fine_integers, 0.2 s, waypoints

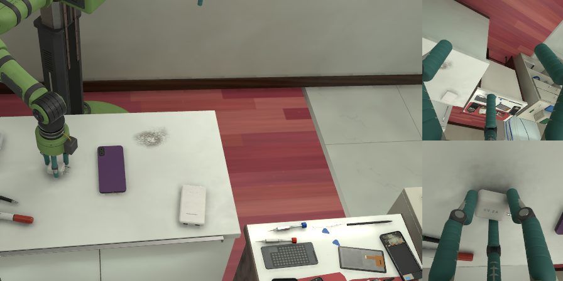R 327 -598 24, 0 0 -100, 44 90 0, 42. L 410 -47 290, 0 0 -100, 0 100 0, 102. Camera 978 -1334 1323, -20 61 -77, 89 44 13
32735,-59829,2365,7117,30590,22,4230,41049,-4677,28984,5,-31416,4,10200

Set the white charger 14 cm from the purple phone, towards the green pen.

32689,-59893,1811,7106,30581,-23,262,41043,-4667,28980,1,-31414,5,10200
